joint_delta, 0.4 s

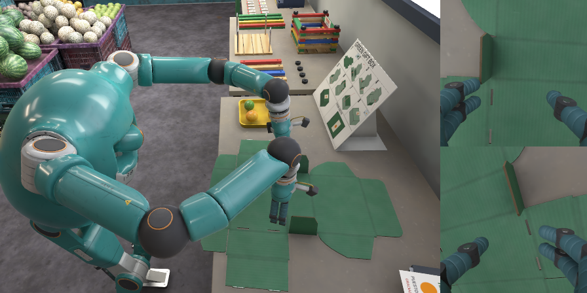R joints 100 52 -62 80 -90 84 -27, 606 -119 106, 7 20 -98, -24 -95 -21, 59, tips 0 -38 145, 12 37 146, -12 38 147. L joints 98 42 -55 80 -108 92 -34, 621 89 107, 20 -6 -98, 1 -100 6, 78, tips 0 48 146, 12 -47 147, -12 -47 147. Torso joints 404. Base. Camera 535 -711 790, -12 77 -63, 99 12 -4

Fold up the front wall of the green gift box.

R470558502693452471805501t500500500i500500500m500500499 L491474438621383506644501t500500500i500500500m500500500 B500500500
